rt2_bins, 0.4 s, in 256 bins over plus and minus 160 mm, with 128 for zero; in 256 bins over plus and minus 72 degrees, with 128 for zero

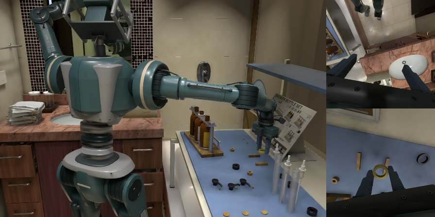R 416 -586 933, 1 0 -100, -58 -81 0, 35. L 346 231 1414, 0 0 -100, 0 100 0, 110. Base. Camera -816 -667 1462, 87 41 -28, 43 -90 0

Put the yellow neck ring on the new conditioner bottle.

0 131 185 177 128 128 134 183 128 128 128 128 128 128 0 128 128 128
